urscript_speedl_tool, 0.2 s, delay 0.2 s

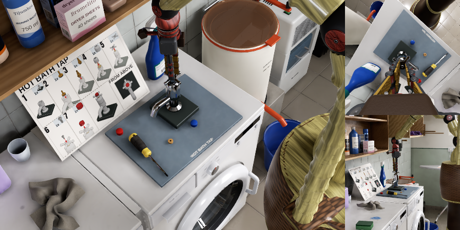R -52 1082 1003, 1 100 -1, -8 -1 -100, 16. Camera 1296, -4 79 61, 100 5 0

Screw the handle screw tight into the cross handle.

speedl(in_tool([0.000, 0.002, 0.000, 0.00, -0.01, -2.07]), a=5)
rq_move(223)
